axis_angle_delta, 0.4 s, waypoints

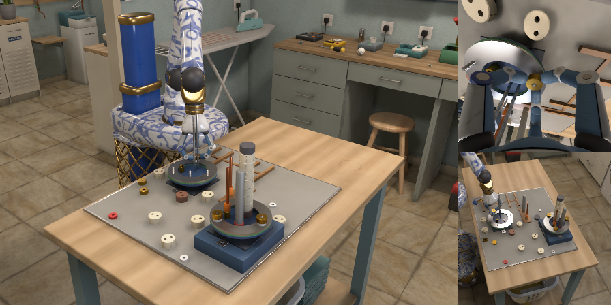R 358 -249 891, 13 -11 -99, 35 94 -5, 23, tips 0 -21 133, 18 9 132, -14 11 131. Base. Camera 1190 -1189 1538, -54 72 -45, 80 60 1

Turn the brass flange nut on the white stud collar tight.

position: 0.0 0.1 0.0; rotation: 0.02 0.00 1.00 19.5; gripper: 3.7; thumb: 0.0 -0.5 0.0; index: 0.6 0.3 0.0; middle: -0.9 0.3 0.0
base: 0.0 0.0 0.0
